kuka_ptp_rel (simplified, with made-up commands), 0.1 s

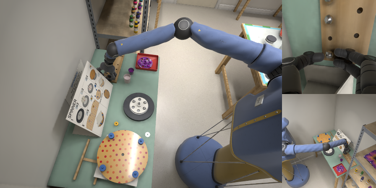R joints 93 10 -124 48 -54 14 -51, 1100 -121 31, 26 2 -97, -96 -14 -26, 23, tips 0 -23 158, 15 22 160, -15 22 160. Torso joints 704. Base. Camera 599 550 1114, 14 -50 -85, -93 -37 6

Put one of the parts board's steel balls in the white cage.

PTP_REL {A1 -0.10, A2 -0.07, A3 -0.02, A4 -0.15, A5 0.05, A6 0.02, A7 -0.03}
GRIP(23.3)
